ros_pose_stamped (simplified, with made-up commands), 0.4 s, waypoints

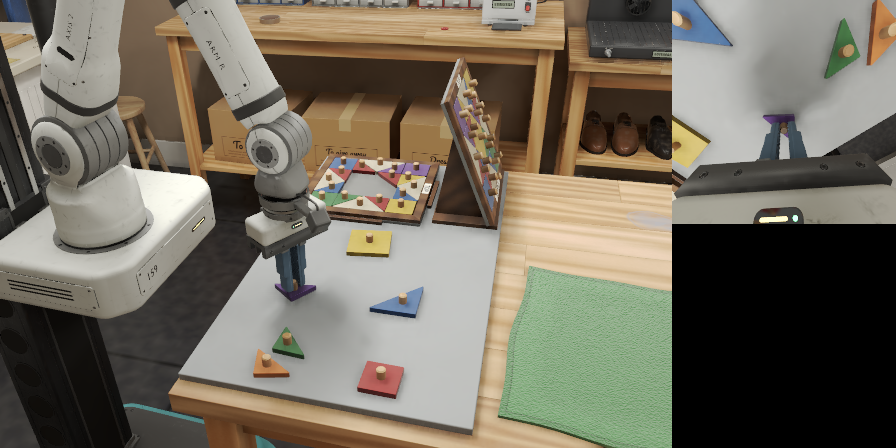R 423 -45 937, 0 0 -100, -53 -85 0, 11. Base. Camera 752 -755 1504, -29 80 -52, 95 31 -5
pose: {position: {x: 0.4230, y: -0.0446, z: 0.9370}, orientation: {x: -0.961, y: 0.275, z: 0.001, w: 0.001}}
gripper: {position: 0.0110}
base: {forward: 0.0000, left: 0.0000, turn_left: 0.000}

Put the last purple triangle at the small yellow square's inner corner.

pose: {position: {x: 0.4235, y: -0.0441, z: 0.9532}, orientation: {x: -0.963, y: 0.271, z: 0.000, w: 0.000}}
gripper: {position: 0.0000}
base: {forward: 0.0001, left: 0.0000, turn_left: 0.000}
